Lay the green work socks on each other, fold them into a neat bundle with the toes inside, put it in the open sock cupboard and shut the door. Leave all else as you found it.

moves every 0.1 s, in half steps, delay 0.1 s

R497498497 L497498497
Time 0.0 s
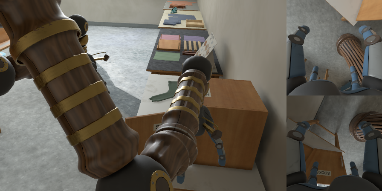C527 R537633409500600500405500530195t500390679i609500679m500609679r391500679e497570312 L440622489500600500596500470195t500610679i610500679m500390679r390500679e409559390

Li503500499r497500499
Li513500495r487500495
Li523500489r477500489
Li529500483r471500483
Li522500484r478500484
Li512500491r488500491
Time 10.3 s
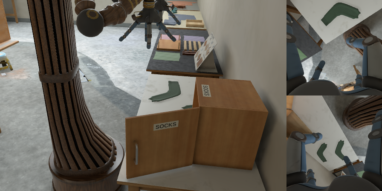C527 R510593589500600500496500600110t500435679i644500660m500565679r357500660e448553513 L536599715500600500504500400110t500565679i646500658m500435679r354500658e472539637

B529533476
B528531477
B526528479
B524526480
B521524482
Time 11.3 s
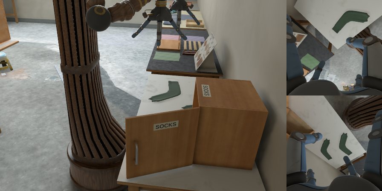C527 R525593601500600500510500599110t500435679i644500660m500565679r357500660e452553533 L568599722500600500490500401110t500565679i646500658m500435679r354500658e492539652

B508509494
B506507495
B503504497
hold
hold
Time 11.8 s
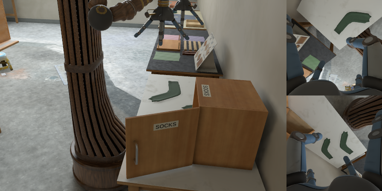C527 R528593603500600500513500599110t500435679i644500660m500565679r357500660e453553537 L573599723500600500487500401110t500565679i646500658m500435679r354500658e495539654

hold
hold
hold
hold
hold
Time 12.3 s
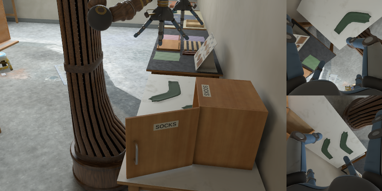C527 R527593603500600500513500599110t500435679i644500660m500565679r357500660e453553537 L573599723500600500487500401110t500565679i646500658m500435679r354500658e496539655

L497498503500502500500
L499496501
L501496501501506499500
L506496502501508499500
L507496504501510499500
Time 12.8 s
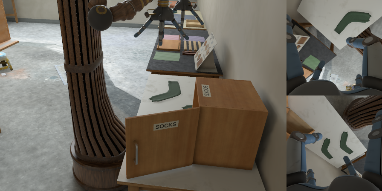C527 R527593603500600500512500599110t500435679i644500660m500565679r357500660e453553537 L574598723500600501484501401110t500565679i646500658m500435679r354500658e496539655

L510494504504512498500
L513492503504514498500
L513492503504516498500
L513492503504518498500
L514490502504520498500e499518513
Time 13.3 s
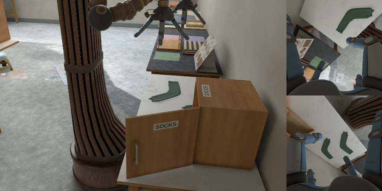C527 R528593603500600500513500599110t500435679i644500660m500565679r357500660e453553537 L577597723501600504473504404110t500565679i646500658m500435679r354500658e496541656

L516490500505524497500
L518490500507526498500
L520488499507528498500
L520488499508528500500
L521488497508530500500e501522517
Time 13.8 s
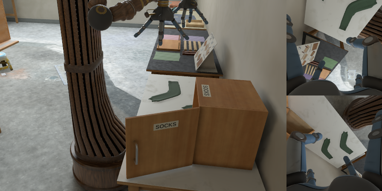C527 R528593603500600500512500599110t500435679i644500660m500565679r357500660e453552537 L583594723505599510449511415110t500565679i646500658m500435679r354500658e495546660

L521488495510534501500e500526518
L521488495510536501500e500524518
L521488492510538501500e500522518
L519490490511540502500e498522520
L518492489513540503500e497524521
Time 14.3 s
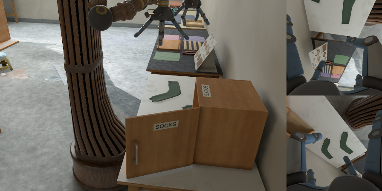C527 R528593603500600500512500599110t500435679i644500660m500565679r357500660e453553537 L589591721507598517426517435110t500565679i646500658m500435679r354500658e495552664

L518492486514542505500e497524521
L518494486516546506500e496526523
L516496482517546507500e497526524
L514498481516548509500e496526526
L511500478518550510500e495526527
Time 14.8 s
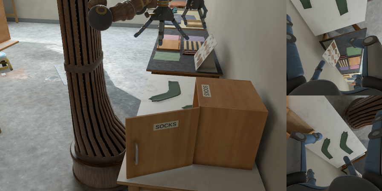C527 R528593603500600500513500599110t500435679i644500660m500565679r357500660e453553537 L595589716511596528405518474110t500565679i646500658m500435679r354500658e493559670

L509502478519550512500e495526527
L506506476521552516500e493528529
L501510474522552517500e493528532
L500514473522554517500e491526532
L498516472522554520500e491526532
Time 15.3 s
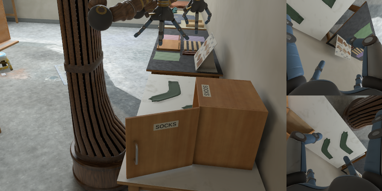C527 R528593603500600500513500599110t500435679i644500660m500565679r357500660e453553537 L597590709515591540403505525110t500565679i646500658m500435679r354500658e491567678

L496518472524554521500e493526532
L494518473525554523500e492526533
L494518473527556524500e492524536
L494516473528556522500e494524537
L496512475527554521500e495522536
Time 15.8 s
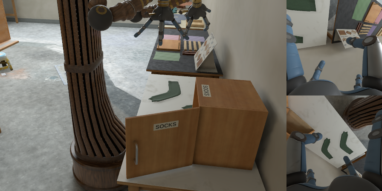C527 R528593603500600500512500599110t500435679i644500660m500565679r357500660e453553537 L597595701522582553435471571110t500565679i646500658m500435679r354500658e487576690

L499508477525552520500e499518534
L504502477525550517500e501516533
L506498478524548516500e502514531
L504494477522546514500e503512530
L503494476522544511500e503512530
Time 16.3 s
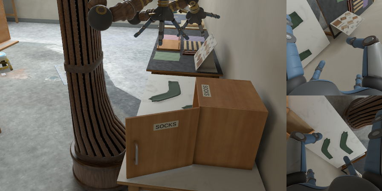C527 R528593603500600500512500599110t500435679i644500660m500565679r357500660e453553537 L598597694534573559476446581110t500565679i646500658m500435679r354500658e486580698

L503496473522544511500e503512530
L500498473521542513500e503510530
L497500473519540512500e503510530
L497502473515536508500e502510531
L499502475509532505500e505508531
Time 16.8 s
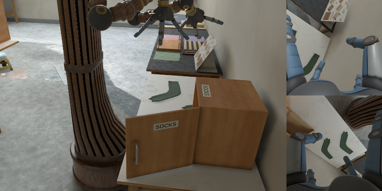C527 R528593603500600500512500599110t500435679i644500660m500565679r357500660e453553537 L600596686550566556516429569110t500565679i646500658m500435679r354500658e486584707

L500502476502528504500e506506529
L500502479495524503500e507506528
L500502482490518502500e509504526
L502502486486512501500e513502525
L503504487482508500500e513502525
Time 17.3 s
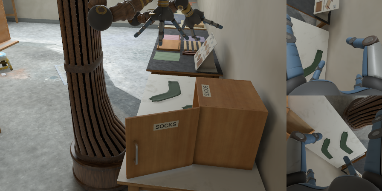C527 R528593603500600500512500599110t500435679i644500660m500565679r357500660e453553537 L600597678560567544535429562110t500565679i646500658m500435679r354500658e487586716

L504506490477506501500e514502523
L502506491476502503500e514500523
L502508494475500504500e517498523
L501508496473498506500e516498525
L501510499473496506500e516500525
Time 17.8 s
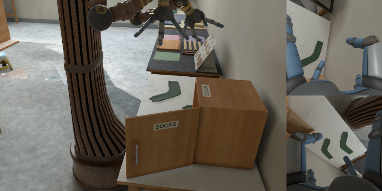C527 R528593603500600500512500599110t500435679i644500660m500565679r357500660e453552537 L602599674559576525539446574110t500565679i646500658m500435679r354500658e491587724

L501510499472496507500e516500525
L499508499472494507500e517498526
L496506499472494507500e516496527
L496506499472494510500e514498526
L493504499472494510500e516498525
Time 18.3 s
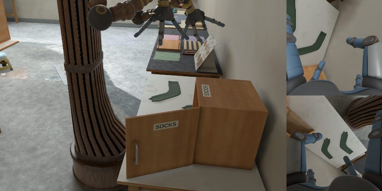C527 R528593603500600500512500599110t500435679i644500660m500565679r357500660e453553537 L602602672554584509537466586110t500565679i646500658m500435679r354500658e493587730

L491502498472494510500e516496527
L491498495474494511500e517494529
L493490493475496510500e521492527
L494482489478498510500e527490527
L496474483478502510500e537486530
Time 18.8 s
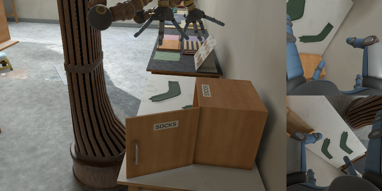C527 R528593603500600500512500599110t500435679i644500660m500565679r357500660e453553537 L600602669545589489534494594110t500565679i646500658m500435679r354500658e498586739

L499464477479506508500e546480536
L501454477483510507500e556472539
L503450479489514503500e563466540
L503454481493516502500e563464540
L501458487496516502500e559462539
